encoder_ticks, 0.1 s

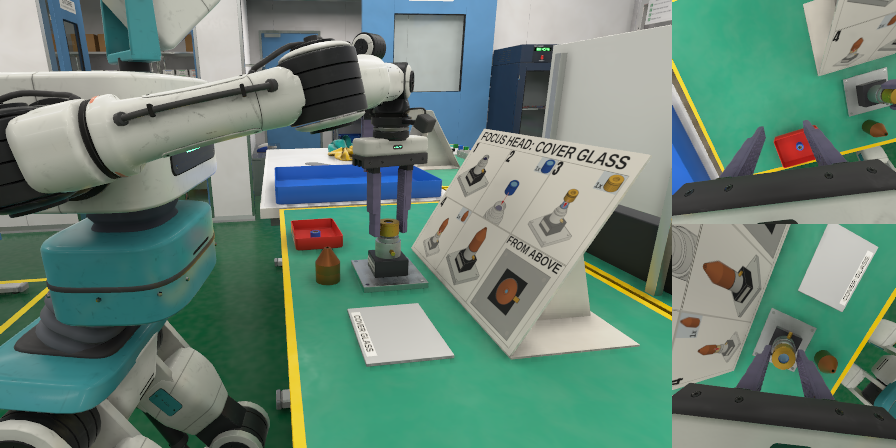R joints 102 -8 -93 64 -77 92 -42, 457 100 900, 0 0 -100, -91 -40 0, 47. L joints 110 63 -88 97 102 -109 36, 437 361 978, 0 0 -100, 0 -100 0, 70. Torso joints 257. Base. Camera 361 -658 1139, 0 96 -29, 100 0 -1
3214,1959,994,2780,1174,3090,1573,47,3302,2770,1049,3152,3207,809,2457,70,257,0,0,2048

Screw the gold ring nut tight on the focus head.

3203,1959,1010,2780,1156,3101,1285,47,3302,2770,1049,3152,3207,809,2457,70,257,0,0,2048
